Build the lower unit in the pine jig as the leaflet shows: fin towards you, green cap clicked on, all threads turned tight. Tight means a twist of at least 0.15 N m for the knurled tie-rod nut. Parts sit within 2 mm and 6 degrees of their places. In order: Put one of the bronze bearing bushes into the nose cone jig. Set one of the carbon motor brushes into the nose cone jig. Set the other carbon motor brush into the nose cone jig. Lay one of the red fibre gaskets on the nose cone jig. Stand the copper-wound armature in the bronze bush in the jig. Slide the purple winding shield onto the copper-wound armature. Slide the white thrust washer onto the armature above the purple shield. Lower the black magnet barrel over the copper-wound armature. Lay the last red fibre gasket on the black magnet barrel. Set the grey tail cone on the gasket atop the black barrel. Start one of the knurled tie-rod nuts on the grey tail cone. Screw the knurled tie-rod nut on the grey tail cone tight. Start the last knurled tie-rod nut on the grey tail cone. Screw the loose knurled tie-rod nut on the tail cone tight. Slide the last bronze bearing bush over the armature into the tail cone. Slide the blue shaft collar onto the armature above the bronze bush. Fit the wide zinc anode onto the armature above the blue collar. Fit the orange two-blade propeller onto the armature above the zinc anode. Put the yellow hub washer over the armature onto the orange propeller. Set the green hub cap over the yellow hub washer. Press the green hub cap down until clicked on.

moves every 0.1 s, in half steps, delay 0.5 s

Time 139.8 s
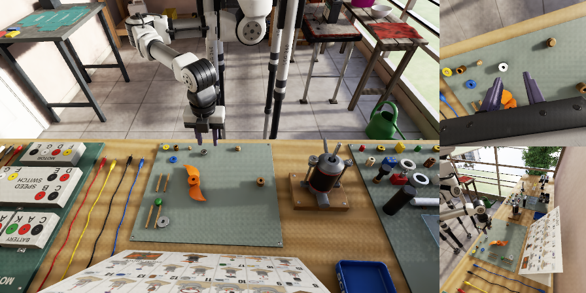C548 R477632376499600500600501494038e427574452

hold
hold
R500522500
R502542499
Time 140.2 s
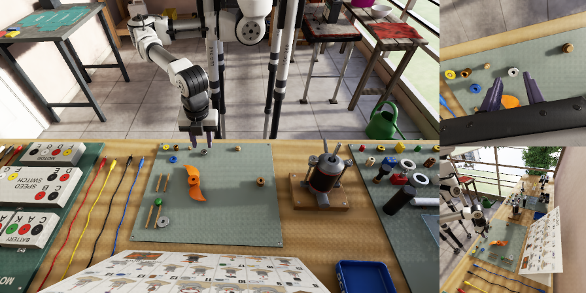C548 R474636378499600500600501495038e427575454

R502544499
R500532500
R500516500
hold
hold
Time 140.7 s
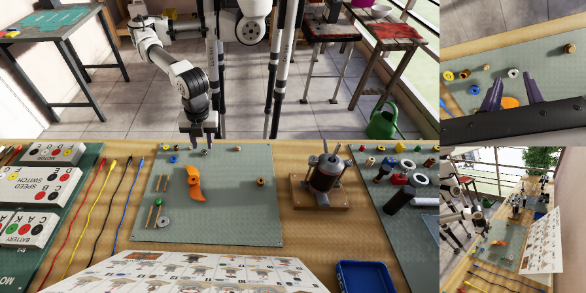C548 R474640378499600500600501495038e427577454

R500500500500500500479
hold
hold
hold
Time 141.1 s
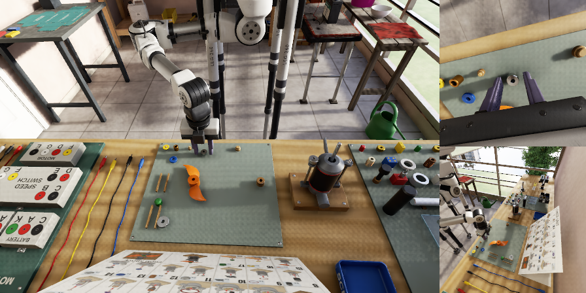C548 R474644378499600500600501495038e427579453

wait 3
R500500500500500500495
hold
hold
R502476499e500496500
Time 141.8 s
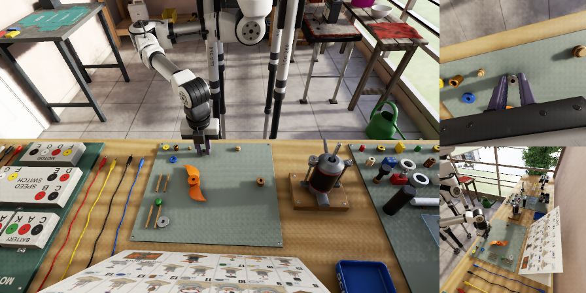C548 R474644378499600500600501495020e427579453

R508448498
R523426491500498500500
R537418485500492500500
R548426480500480500500
R552442479502468499500
R559452475502462499500
R566454471500462500500
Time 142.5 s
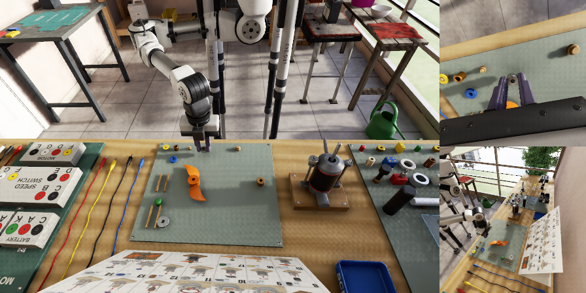C548 R476637377499600500600501495020e427575452

R574456468500462500500
R576458468499460498500
R578460467499462498500
R580458467500462500500e541484419
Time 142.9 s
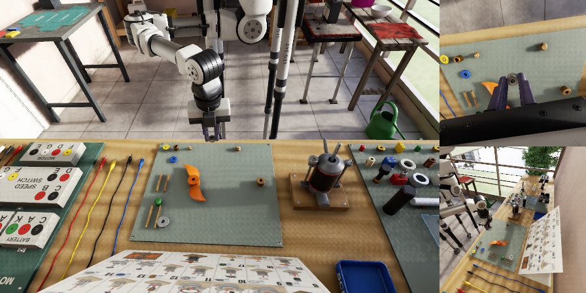C548 R486622373499600501599501513020e429568440

R580458467500462500500
R578458467500462500500
R578456467499462498500
R579458469499462498500
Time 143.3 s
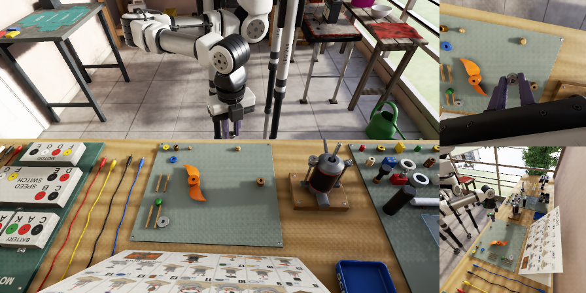C548 R501613366499600500591500541020e436563423

R578458467500462500500
R578458467500462500500
R578458467500462500500e569464449
R578458467500462500500e571452459
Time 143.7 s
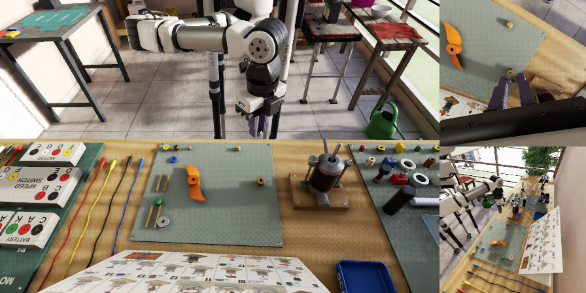C548 R518604359499600500576500565020e447559406

R578458467498462499500e572462461
R576462468498462499500
R570474469500462500500
R563486474500462500500
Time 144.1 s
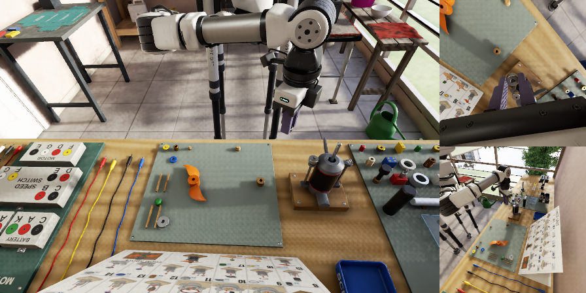C548 R535595352499600501555500584020e461553394

R557506475500466500500
R552528479500472500500
R541562482500484500500
R528586488
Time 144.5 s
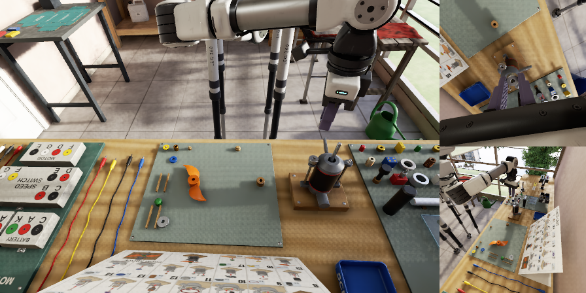C548 R552586345500600500529500596020e477547385

R513580494
R504558499498500499500
R500530500
hold
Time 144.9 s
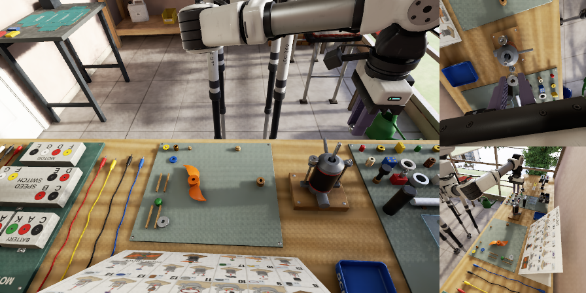C548 R564590340499600501506499600020e487551379

hold
hold
R498502501
R498506501
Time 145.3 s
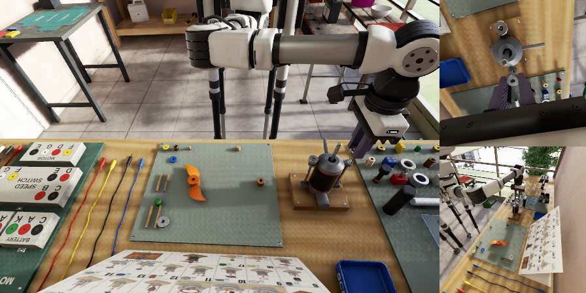C548 R566605338499600500505500600020e486557378

R498510499
R499512498
R500512500
R501512502
R498512501
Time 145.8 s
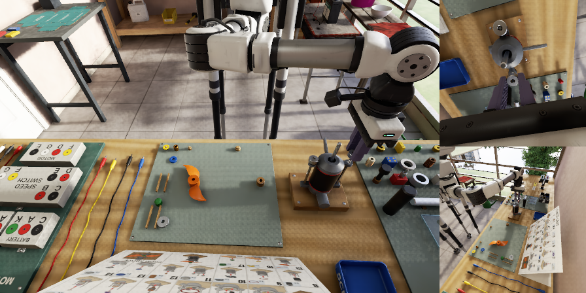C548 R566606339499600500505500600020e486557378

R500498500
hold
hold
hold
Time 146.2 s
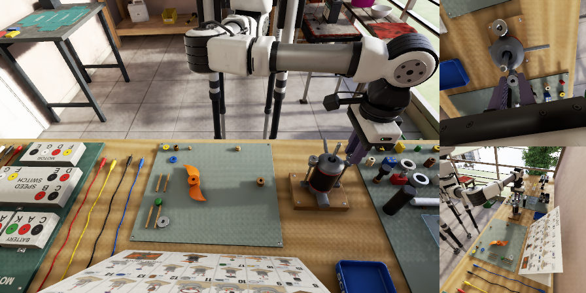C548 R566608338500600500505500600020e486558377

hold
hold
R498500501
R498502501
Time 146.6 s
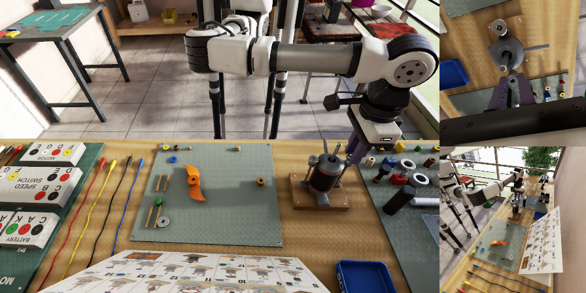C548 R566608338499600500505500600020e486558377

R500506500
R500508500
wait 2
R498502501
R498504501
R498506501
